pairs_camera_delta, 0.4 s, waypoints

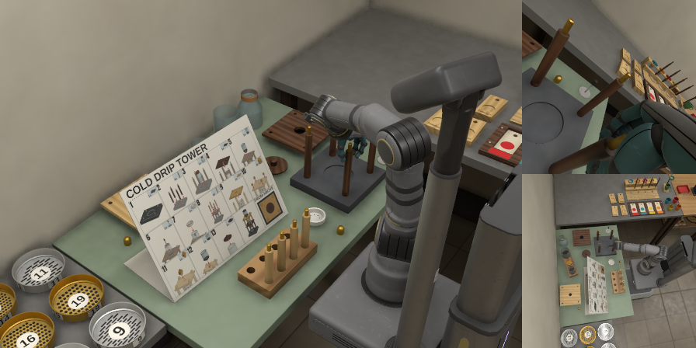R 234 -49 1745, 0 78 63, 81 -37 46, 28, tips 13 19 105, 19 59 105, 4 59 105. Base. Camera 1237, -1 -77 -63

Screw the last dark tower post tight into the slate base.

position x=-1 y=-1 z=-1 rotation rx=+0.0 ry=-42.6 rz=-34.8 grip=-2 thumb thumb_x=+0 thumb_y=+1 thumb_z=+0 index index_x=+1 index_y=-1 index_z=+0 middle middle_x=+1 middle_y=-1 middle_z=+0 | base forward=+0 left=+1 turn_left=+0.0
